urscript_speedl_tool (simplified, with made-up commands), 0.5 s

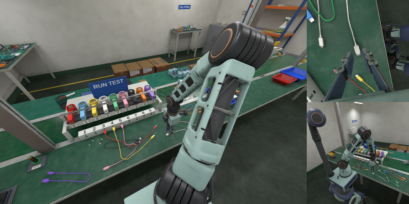R 107 663 444, -1 100 0, 37 0 -93, 27. Base. Camera 718, 0 67 74, 100 0 0

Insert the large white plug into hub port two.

speedl(in_tool([0.016, -0.003, 0.056, 0.00, 0.00, 0.00]), a=5)
rq_move(205)
set_base([0.000, 0.000, 0.000])
